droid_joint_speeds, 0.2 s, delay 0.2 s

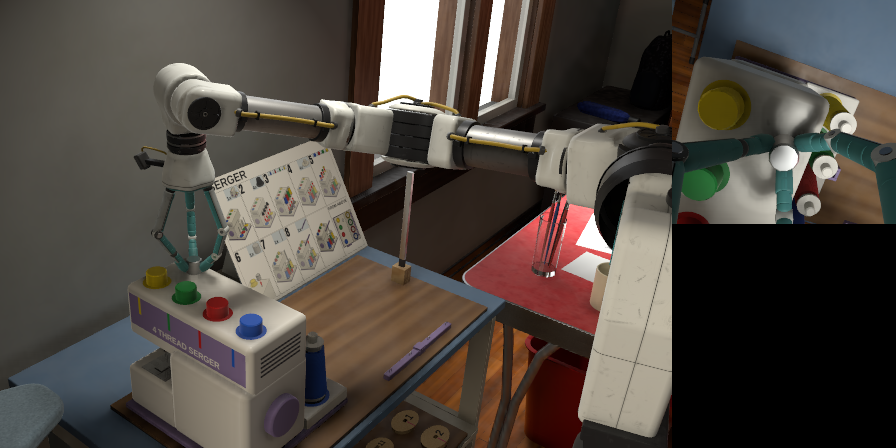R joints 82 20 -71 74 77 -104 165, 694 -104 1056, 0 -1 -100, -42 -91 1, 19, tips 0 -16 198, 13 8 199, -14 9 199. Torso joints 427. Base. Camera 67 786 1668, 35 -83 -44, -91 -41 4

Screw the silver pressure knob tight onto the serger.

[0.00, 0.00, 0.00, 0.00, 0.00, 0.00, -0.04, 0.97, 0.000, -0.021, 0.009, 0.026, 0.014, 0.016, -0.023, 0.018, 0.018, 0.000, 0.000, 0.000, 0.00]
